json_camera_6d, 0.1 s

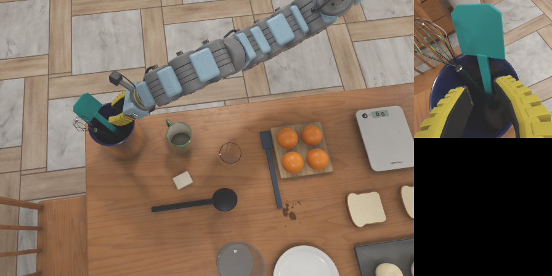R -262 -71 869, -72 24 65, 4 -92 38, 30. Base. Camera 1003, 1 -30 -95
{"arm": {"position": [-0.262, -0.071, 0.869], "rotation": [-0.692, -0.302, -0.656, 0.041, -0.923, 0.382], "gripper": 0.030}, "base": [0.000, 0.000, 0.000]}

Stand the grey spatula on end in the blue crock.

{"arm": {"position": [-0.233, -0.070, 0.844], "rotation": [-0.705, -0.387, -0.595, 0.092, -0.881, 0.464], "gripper": 0.029}, "base": [0.000, 0.000, 0.000]}
